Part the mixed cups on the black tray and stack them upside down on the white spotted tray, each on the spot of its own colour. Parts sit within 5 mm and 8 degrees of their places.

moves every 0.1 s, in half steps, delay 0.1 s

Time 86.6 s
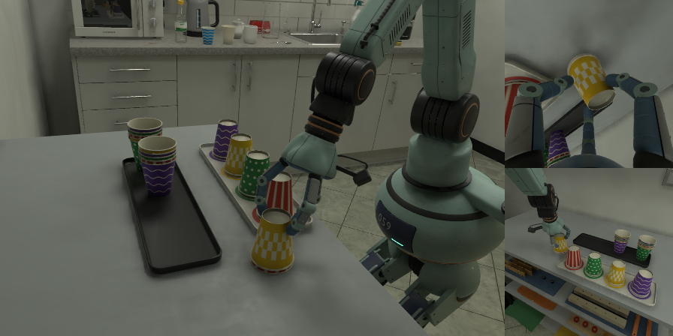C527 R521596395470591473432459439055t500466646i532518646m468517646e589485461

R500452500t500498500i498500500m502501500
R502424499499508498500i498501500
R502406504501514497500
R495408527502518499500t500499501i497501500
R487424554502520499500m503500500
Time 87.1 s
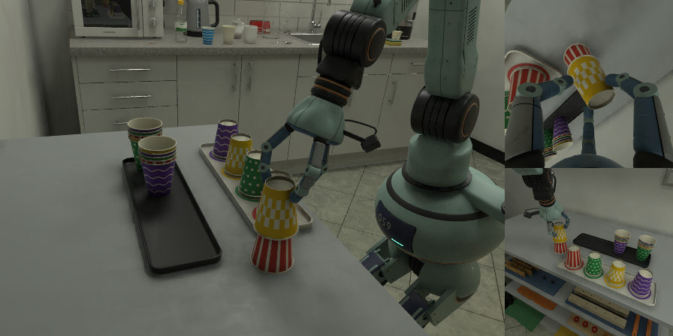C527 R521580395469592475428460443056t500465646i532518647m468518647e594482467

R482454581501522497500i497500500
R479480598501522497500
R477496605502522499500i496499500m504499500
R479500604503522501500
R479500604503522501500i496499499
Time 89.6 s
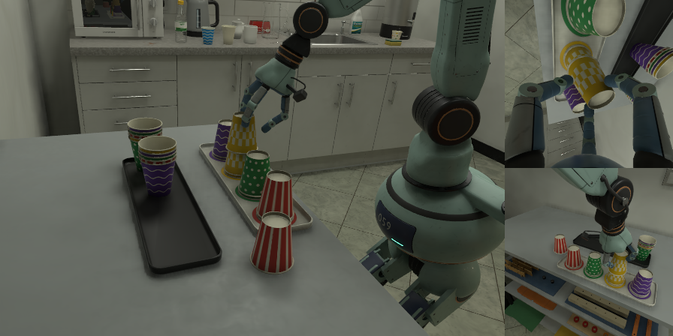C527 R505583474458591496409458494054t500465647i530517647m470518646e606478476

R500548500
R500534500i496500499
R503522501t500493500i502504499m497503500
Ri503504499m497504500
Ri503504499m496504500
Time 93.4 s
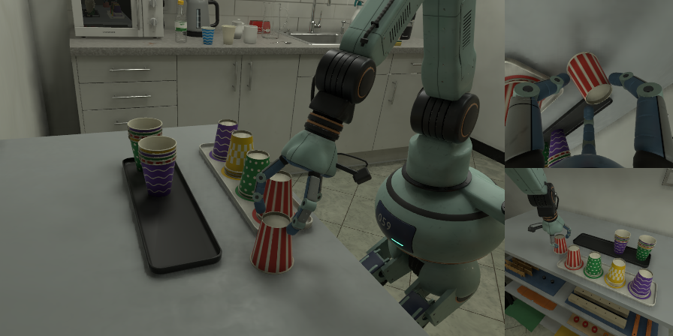C527 R521596395470591473432460439065t500460647i535520647m465520647e589485462

Rt500503499i497499499m503498499
Rt500504499i495498499m505497499
Rt500504499i495498499
Ri495498499
hold
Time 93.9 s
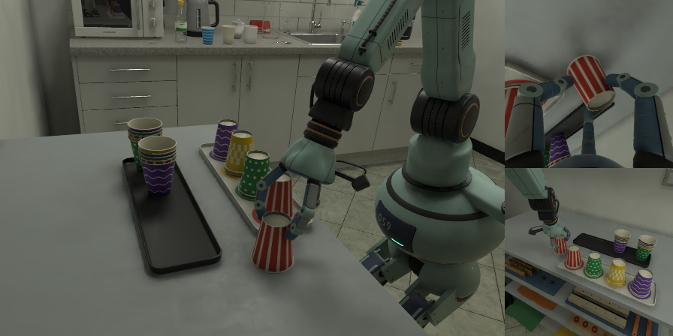C527 R521598395469591473432459439055t500467646i532518646m467518646e588485461

R500496500
R500478500t500497501i498500501m502500501
R501456502m503500501
R503428507500504500500
R503408516500510500500i497500500
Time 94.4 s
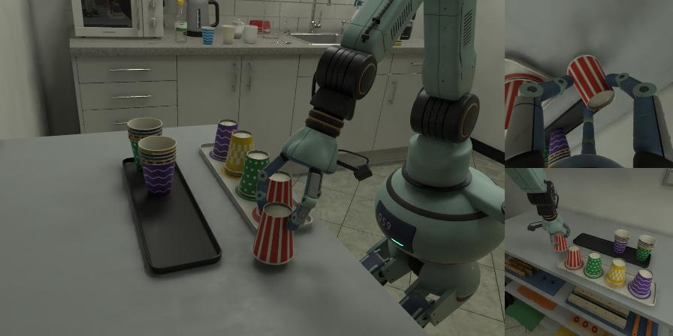C527 R521594395469591473432459439056t500465646i532518647m467518647e590484463

R505410540500512500500m504500499
R506422566500514500500i496500499
R508442584500514500500
R508460595502514499500i496499499
R507474598502514499500i496499499m504499499
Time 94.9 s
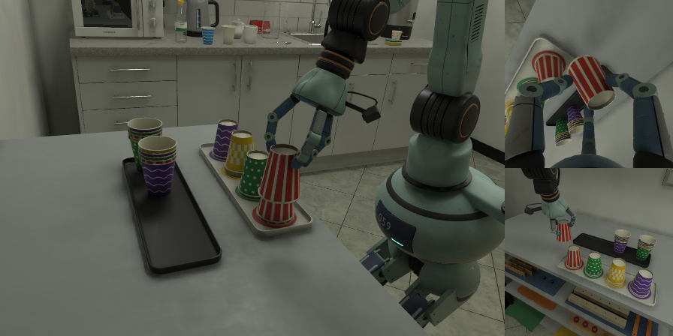C527 R523571411466591476425459448056t500465647i532518647m468518647e604479476

R507486592502512499500
R506504566502510499500i495499499
R504518538502508499500m504499499
R500516515
hold
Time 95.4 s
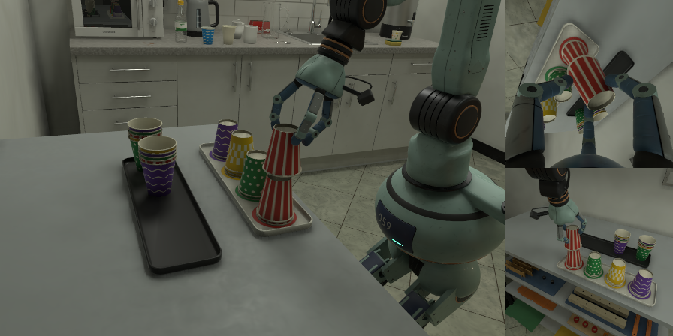C527 R524571429465591480420459455055t500465647i531518647m469518647e615477483

R500500500500500500500m505500499
R500500500i495500499
hold
R500504500
R499522498i495499498m505499498
R500544496499500503500
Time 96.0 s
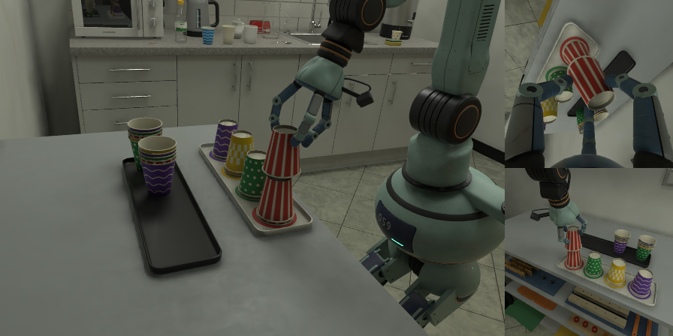C527 R524571429464591480420459455055t500465647i531518647m469518647e615477482

R500562496
R499572498498500501500
R500566500498500501500m504499499
R500552500i495500500
R500538500
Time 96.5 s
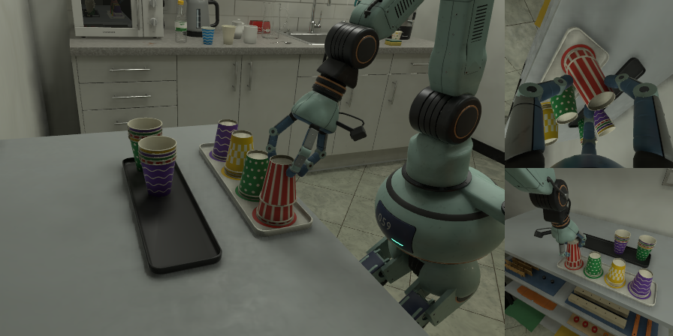C527 R524588429463591479421458456054t500465647i530517646m470518646e608478478

R500526500t500494500i501503500m498502500
R500514500i502503500m497503500
Ri503503500m497503501
Rt500498500i503502500m497502501
Rt500499500i503501500
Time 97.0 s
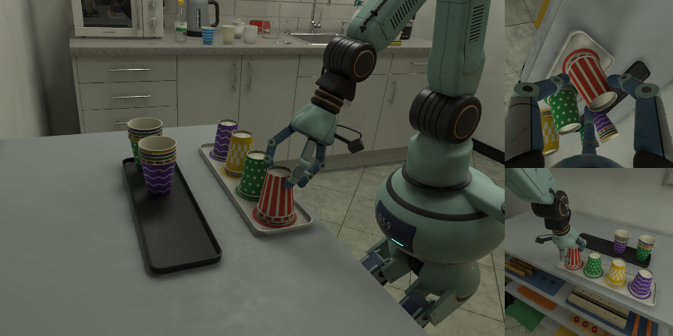C527 R524593428463591479421458456064t500459647i533521646m466521646e604479476

Ri503500500m498500500
hold
hold
R495476502503498501500
R480454505504494500500
R447448509516478501500
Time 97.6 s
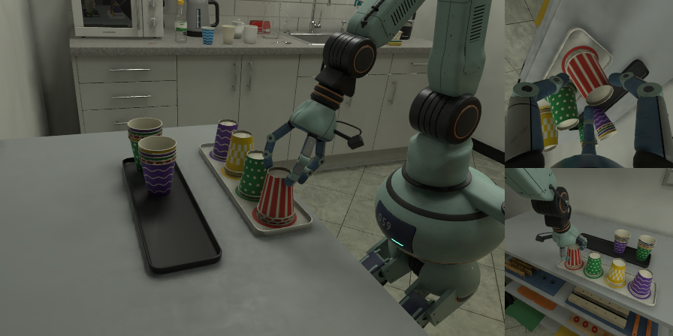C527 R523589429463591480422458454067t500458647i536521646m464521647e605478477

R413452516529462502500t500494500i505503500m495503500
R388466520536456501500t500484500i514508500m486508500
R380478522535454499500
R378486522534452498500
R380488522534452498500
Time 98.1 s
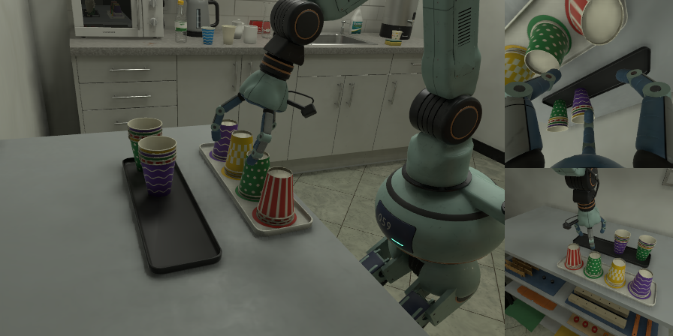C527 R497580434469595492445475420095t500444647i548528647m452528647e592482471

R378486522533452496500
R380486522531454495500
R385488522531454495500
R394490518528458494500
R421494514520468495500
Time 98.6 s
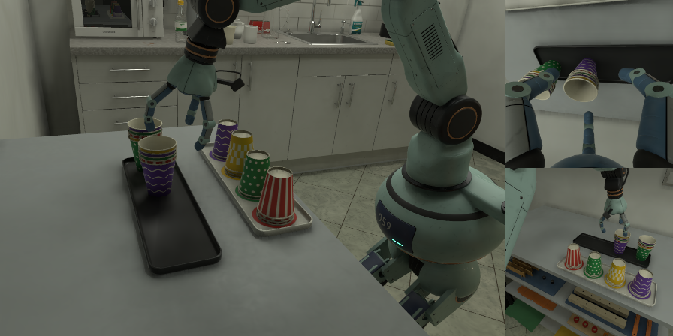C527 R469577440476597506482502402099t500443647i550529646m450529647e565496463

R447496509514478496500
R474496505
R492500501503498501500
hold
hold
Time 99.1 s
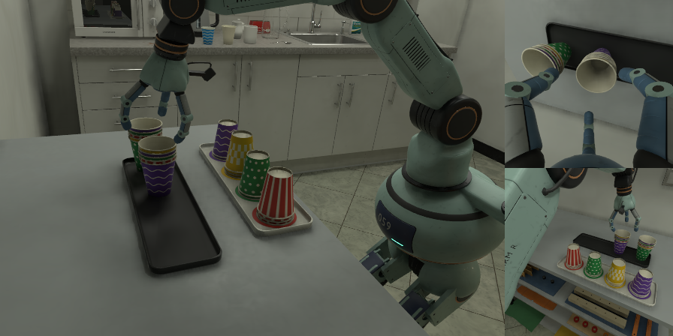C527 R456576443478597513500513401099t500443647i550529646m450529647e553508461

R501522497
R502546495
R502568495
R501580497t500505500i495497500m504498500
R502576499
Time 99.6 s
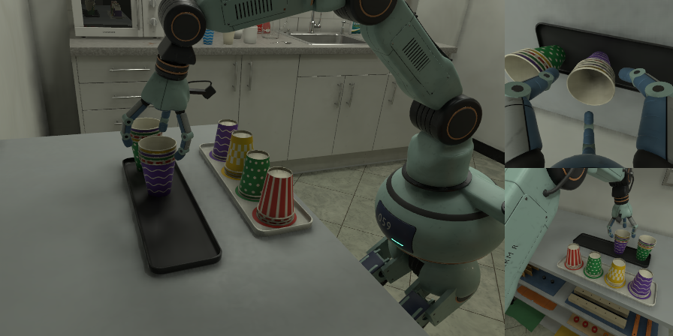C527 R457587442478597513499513401099t500443647i550529646m450529647e553508460

R500560500t500511500i491495500m509495500
R500542500t500509500i489494500m510494500
R500528500t500507500i490494500m510494500
R500514500t500511500i490494500m510494500
Rt500501500i499499500m502499500
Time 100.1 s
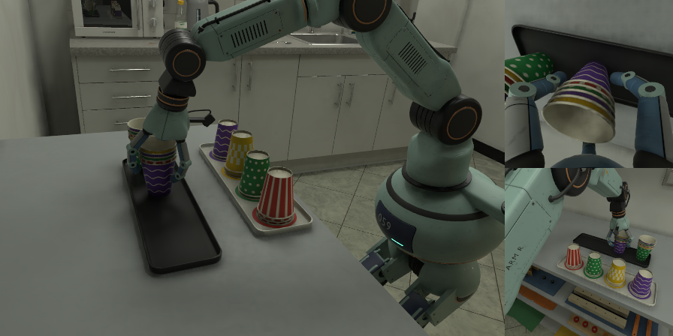C527 R457599442478597513499513401074t500454647i538522646m461523647e550512459

Rt500506499i494496499m506496499
Rt500505498i493496498m507496498
R500494500t500507499
R502472499i493496499m507496499
R506450495497500497500
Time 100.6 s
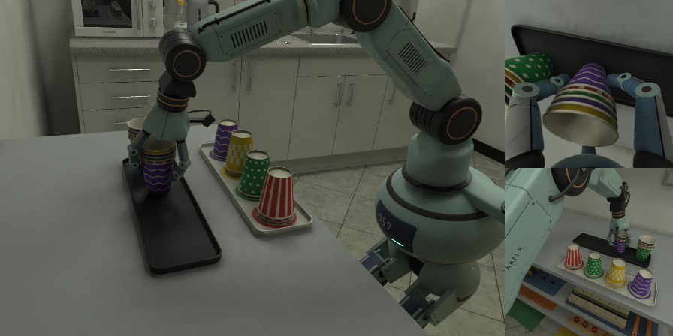C527 R457599442478597513499513401061t500461646i533519646m466519646e550512459

R534448473486502484500
R565462449478502471500
R583486431473504464500
R591506425471504460500
R593516425471504460500
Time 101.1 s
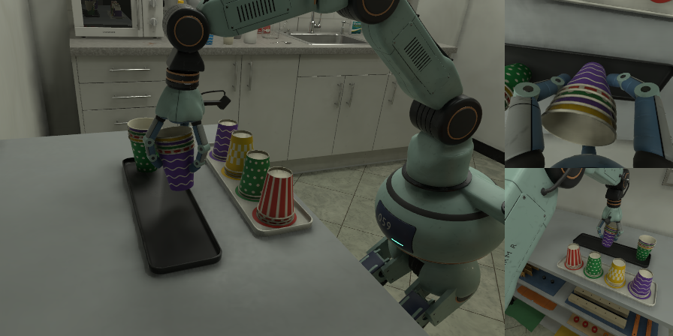C527 R472590430498600496497496400061t500461646i533519646m466519646e554508460

R595518424471504460500
R595518424473504460500
R597518423473504460500
R595518424473504460500
R595518424473504460500
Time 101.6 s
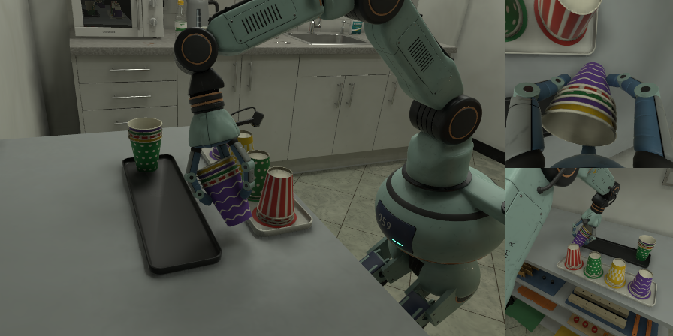C527 R495594411528592474489476404061t500461646i533519646m466519646e555507457

R595518424473504460500
R594520422472504458500
R597520423474502457500
R591520425475502461500
R582524434479502463500
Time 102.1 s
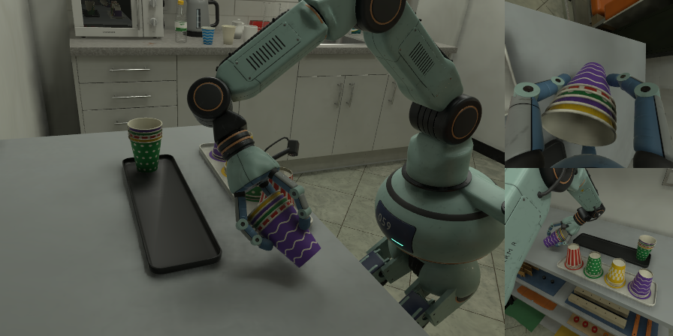C527 R524598387559564451473459413061t500461646i533519646m466519646e554511452

R566528448481502469500
R542532468485502476500
R522532481490502483500
R507520492i493497498m507498498
hold
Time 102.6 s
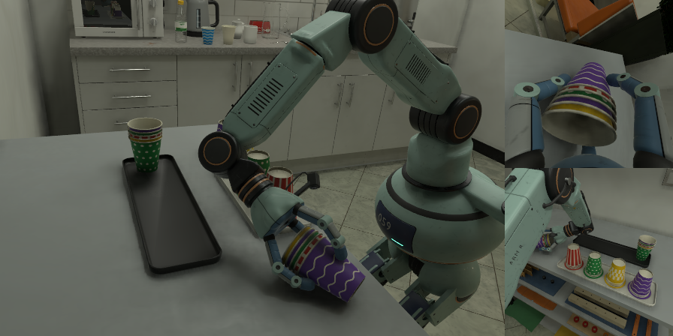C527 R537605376570543443462455419061t500461646i533519646m466519646e550519445

hold
hold
R500508500498500496500
R501514497495500494500t500503499i495498499m505498499
R501512497t500501500i498499500m502499500
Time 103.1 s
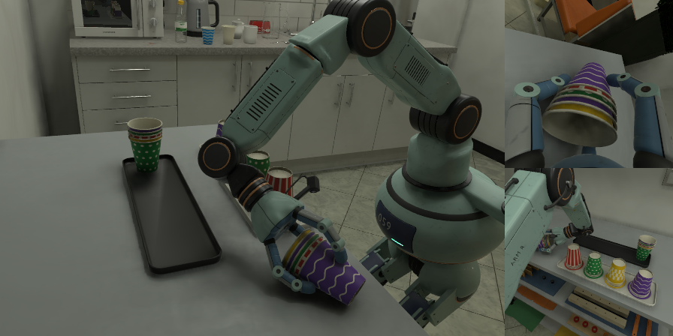C527 R537606376570541442461455420061t500461646i533519646m467520646e549521445

Rt500499500i501501500m499500500
Rt500497500i503502500m497502500
Rt500495500i504502500m496503500
Rt500485500i513508500m487507500
Rt500488500i512507500m489506500
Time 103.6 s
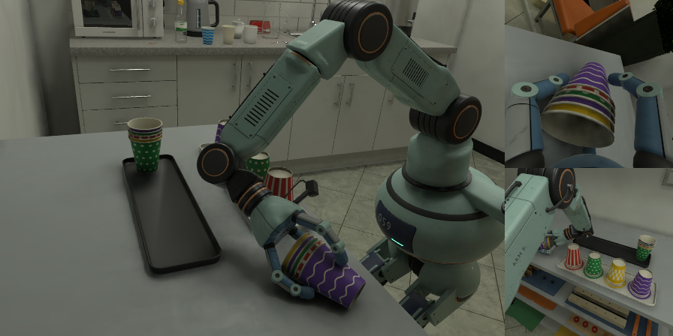C527 R537607376571540442460454421067t500458646i535520646m464521646e548523445

Ri509505500
hold
Rt500498500
R500496500t500495500i503502500m497502500
R500478500t500494500
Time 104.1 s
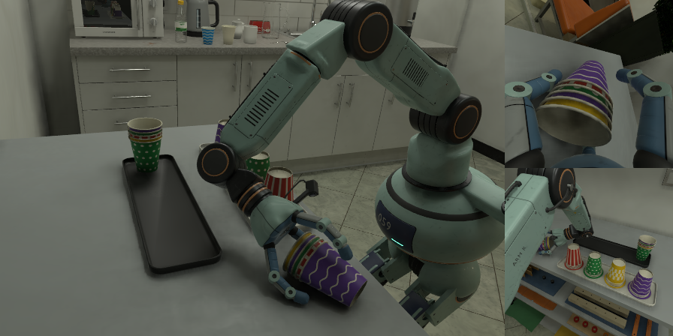C527 R537607375571540442460454421091t500447646i547527647m453527646e548522445

R500456500501498502500t500496500
R505448498506496519500t500499500
R512450492513492538500t500501500
R517456488516488550500
R517464488520484554500
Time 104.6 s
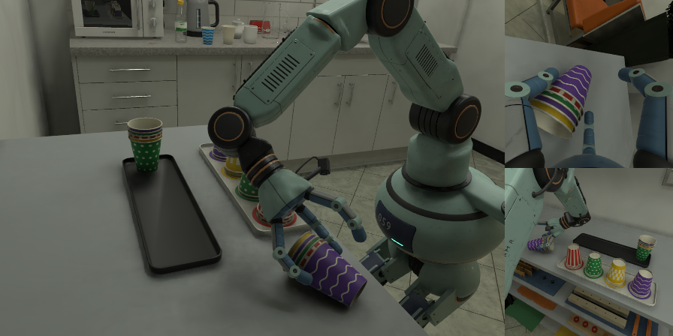C527 R538596375564556448472453416098t500442646i549528647m451529646e556512446

R518468487524482557500
R519470485524482557500
R519472485525480555500
R519472485529478553500t500506500i495497500m506496500
R521474484532476551500t500512500i490494500m511494500
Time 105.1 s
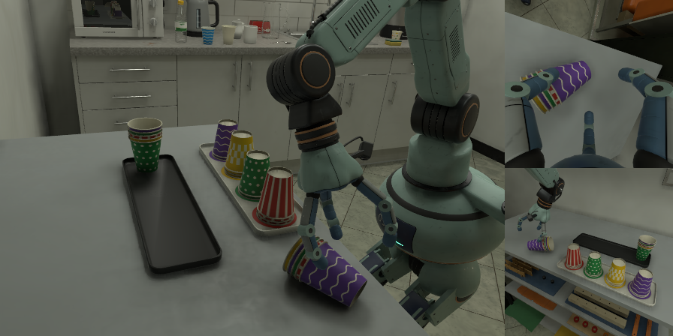C527 R542589371533591473510469406097t500443646i549528647m451529646e575496447

R523476483534476550500i490494500
R524478480533476549500t500504500i496498500m504497500
R524484480537476547500i499500500
R526496479540476545500t500504500i495497500m505497500
R524510480541476543500t500503500i498499500m501499500
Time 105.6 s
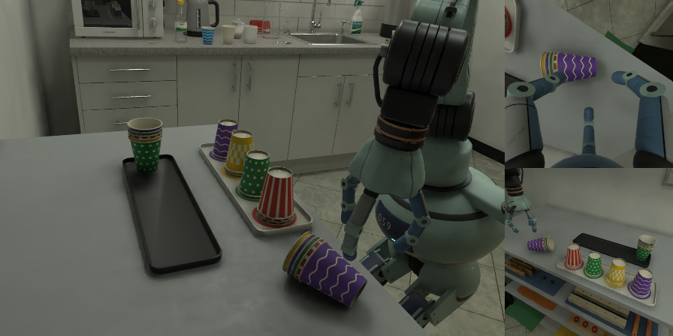C527 R548583367491599508537511408077t500453646i541524647m460523646e586494440

R519524485543476542500t500503500i495497500m505498500
R513532490545478541500i501500500m499501500
R509536491547478540500i501500500
R506538493550480537500m498501500
R505538496552482536500
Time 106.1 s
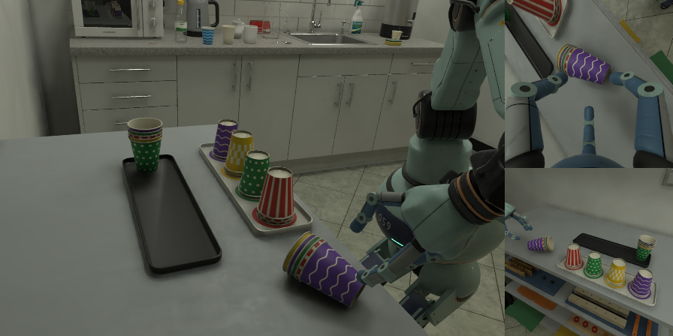C527 R550589365455582537543555429071t500456646i538522647m463522646e593504422

R504538498552484536500
R504538498551486534500
R502536499549490530500
R502528499541494523500
R500520500529496515500
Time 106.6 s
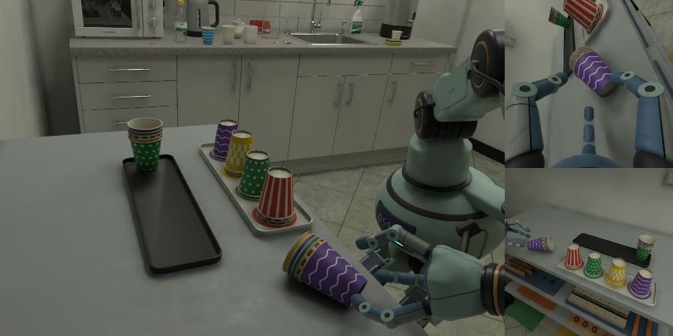C527 R551598365428537559526593473072t500456646i539522647m462522646e599525403

R499512503515498509500
hold
hold
hold
R497516508499500498500
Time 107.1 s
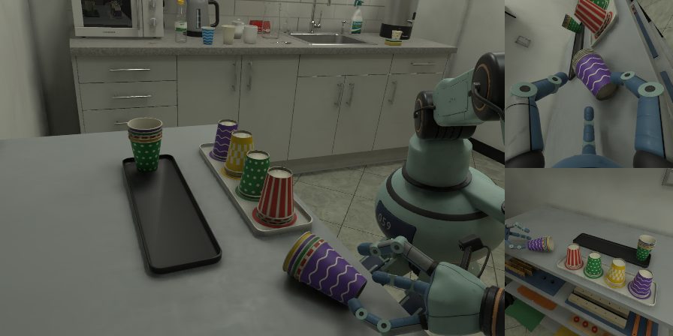C527 R551600365426527561521596483072t500456646i539522647m462522646e600533399

R492530517498498496500
R484532523
R480526524499500498500t500506500i495497500m505497500
R480518520t500512500i489494500m510494500
R484508514499500498500m510494500
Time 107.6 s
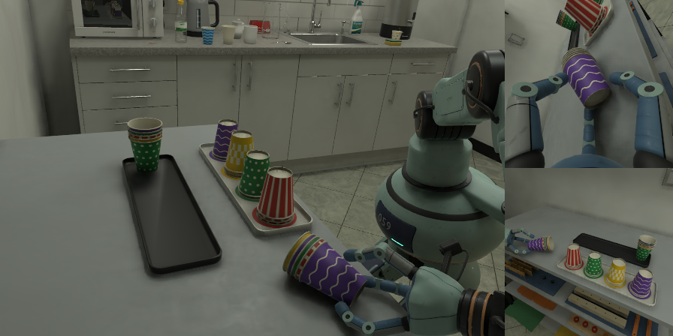C527 R547607370426529560523596482067t500459647i537521647m464521646e598533399

R490504507t500502499i496498499m503498499
Rt500502499i495497498m505497499
hold
Rt500505500i493497499m507497499
R500498500497500499500
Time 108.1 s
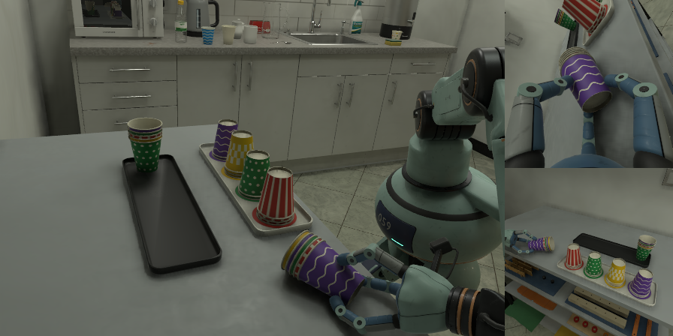C527 R545607371426530560523596482054t500466646i531517646m469517646e596532400

R497490503491500489500t500504499
R493480508484500479500
R486468513474500468500
R479460516468500458500
R472456521464500455500
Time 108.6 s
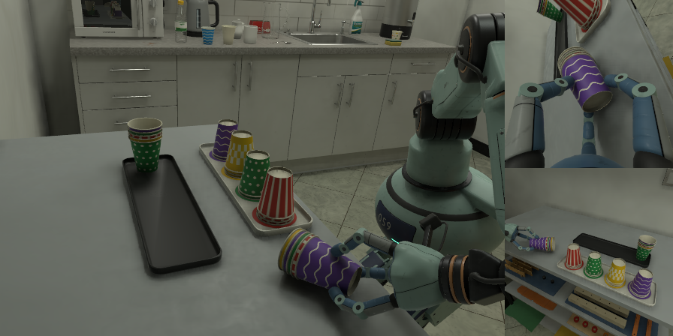C527 R544603373433551554540586468053t500467646i530517647m469517647e594521407

R470456525463500453500
R467460528463500453500
R463464530464500455500
R455470536466500454500
R448474541466500454500
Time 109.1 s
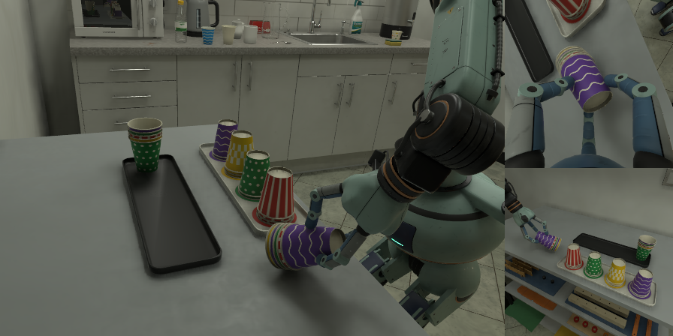C527 R536594378459585532567552446053t500467646i531517647m469517647e587499431

R442482546464502455500
R439492550467500456500
R444500545471500460500
R451508538473500466500
R466514527479500474500
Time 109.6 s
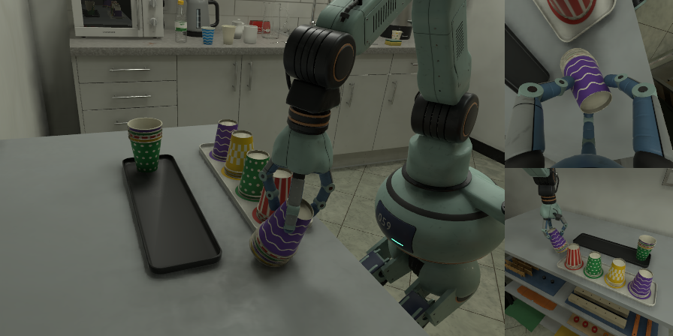C527 R522590390500600500578500437052t500467646i530517647m469517646e579493448

R477514517488500483500t500502500i495499499m505498499
R491512509496500491500t500501500i498500500m502500500
Rt500499500i501501500m499501500
Rt500497500i503501500m497502500
hold
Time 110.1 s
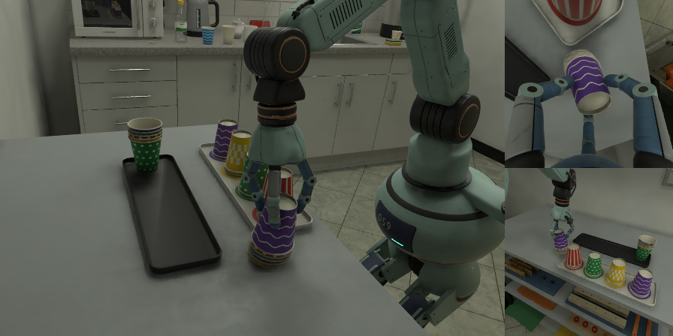C527 R517591394511599491577486437054t500466646i531517647m468518647e573495451

Ri502501500m499501500
R500498500t500494500i505503500m496503500
R501480502t500493500i505504500m496503500
R503466501500506500500t500493500m496503500
R503470501498528505500
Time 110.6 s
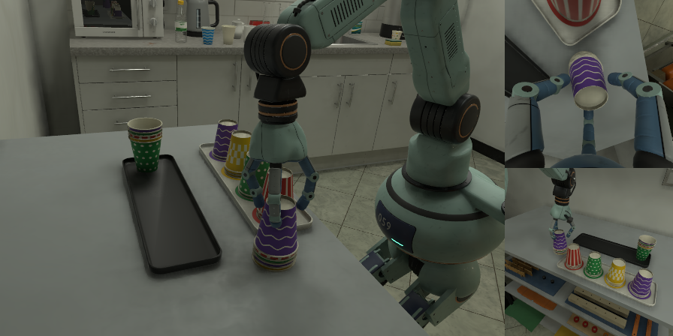C527 R518589394511599491576486437067t500459646i536520647m464521647e574495451

R503484503497550508500
R505490502496560506500t500499501
R505490502496564506500
R506492504494564505500
R507492506489562505500
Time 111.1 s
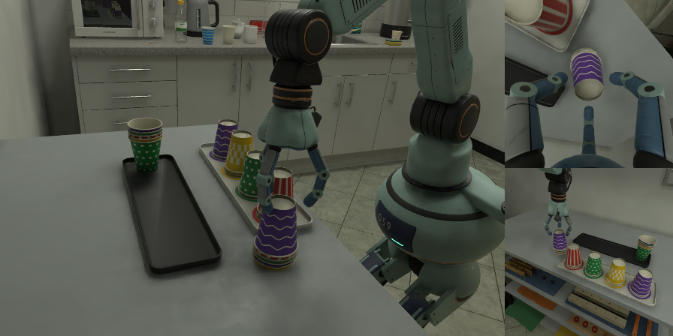C527 R519584394499599486538487408071t500456647i538522647m462522646e580490456

R507494506489562505500
R507494506489562505500
R507494506486560502500
R510494507483560501500
R510496507483560501500
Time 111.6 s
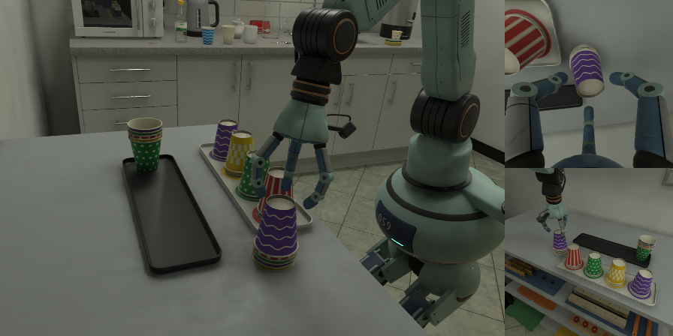C527 R520583395485597479482476404071t500456647i538522647m462522646e588485462

R510498507483560501500
R508498507480558500500
R507498506479554498500
R507498506484542499500
R506500504488528499500
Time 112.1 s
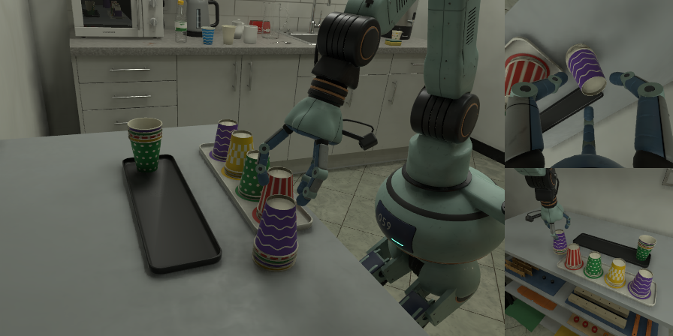C527 R522582397472592474438462432071t500456647i538522647m462522646e594482467

R503500501494514501500
hold
R500500500500500500500
hold
R500504500t500501500
R497522499
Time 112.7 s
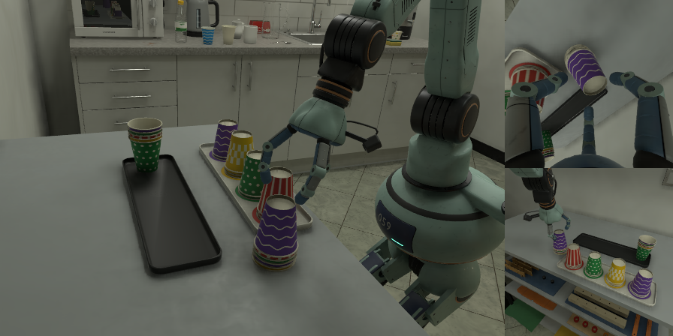C527 R523582397469591473432459440071t500456647i538522647m462522646e596481468

R497540497t500506500i496498500m504498500
R498540496
R500532500t500506500i496498500m504498500
R500518500t500505500i496497500m504498500
R500506500t500502500i499499500m501499500
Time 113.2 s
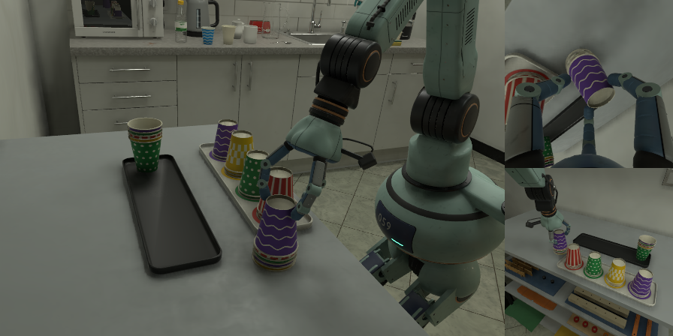C527 R522590397470591473432459439063t500462647i535520647m465520647e592483465

Rt500504499i495497499m505497499
hold
Rt500504499i495497499m505497499
hold
R500496500t500498500i498500500m503500500
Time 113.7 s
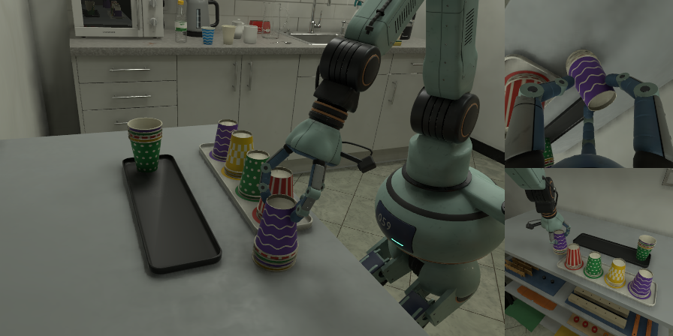C527 R522591397469591473432459439055t500467646i532518646m467518646e592483465

R500476500i497500500
R500452500500502500500
R502422499499508498500m504500500
R501404502501516497500i496500500m504499500
R494404520501520497500
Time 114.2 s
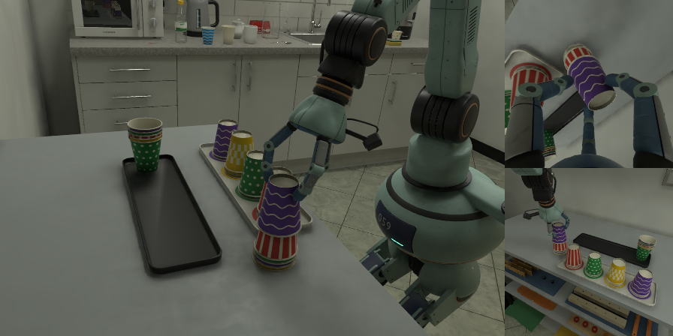C527 R522578397469591474429460442056t500465646i532518647m468518647e596481468

R486416546501520497500m504499500
R479448575502520499500i495500500
R472480594502522499500i495500499m505499499
R472500603502524499500m505499499
R470506604502522499500i495499499
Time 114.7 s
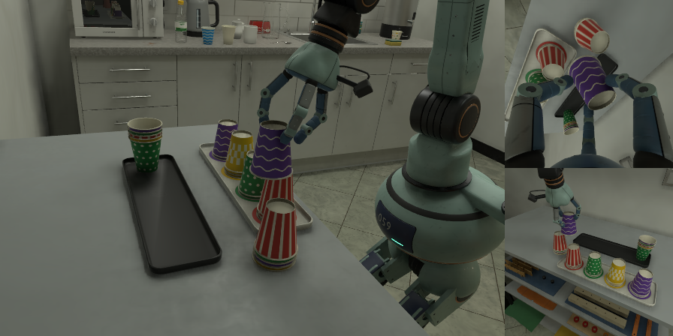C527 R517563415466592481418461457056t500465646i532518647m468518647e604478476

R470508604502522499500i495499499
R470508604504522498500m505499499
R470508604504522500500
R471510605503524501500m506499499
R471510605501524502500
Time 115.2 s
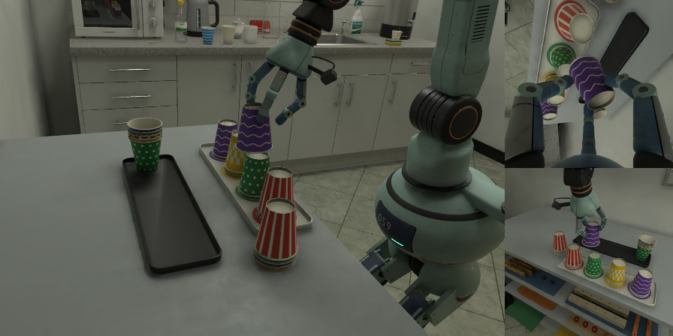C527 R510565443464593489411462474055t500465646i531518647m469518647e610478478

R468508604503522501500i495498498m506499498
R468508604503522501500i494498498
R470510604501524502500
R470510604501524502500
R470508604503522503500
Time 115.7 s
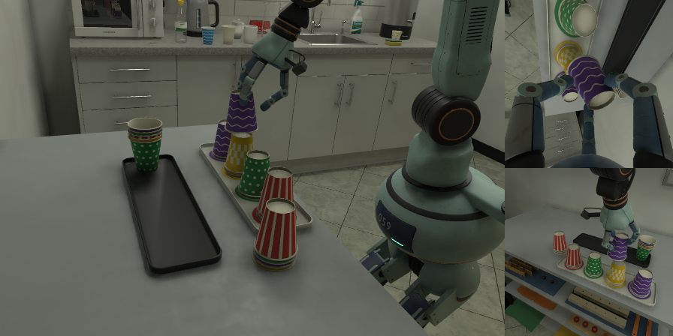C527 R502567472462592496408462494054t500465646i531517646m469517646e609478476

R471510601503522503500
R472514594502520504500i494500499
R478518572502516504500
R486520546501512502500
R494512520
